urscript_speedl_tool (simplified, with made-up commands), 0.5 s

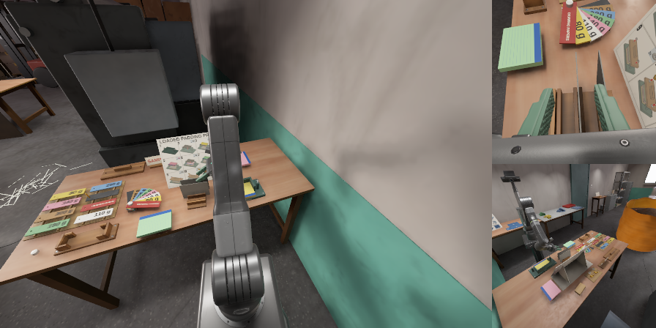R -245 599 615, -80 58 -18, -22 0 98, 44. Base. Camera 763, 0 64 77, 100 0 0

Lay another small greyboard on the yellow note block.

speedl(in_tool([-0.015, 0.004, 0.053, -0.01, 0.00, 0.01]), a=5)
rq_move(185)
set_base([0.000, 0.000, 0.000])
